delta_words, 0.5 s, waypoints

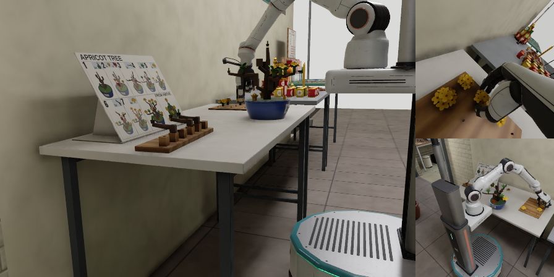R 179 165 1985, -6 100 0, 11 1 99, 47, tips 22 31 176, 34 100 178, 9 100 178, -14 57 93, -30 56 84. Base. Camera 945, 0 19 98, 100 2 0

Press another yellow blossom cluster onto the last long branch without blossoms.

R up 9 near 1 close 17t502525495i498488497m500488496r500501492l501502493
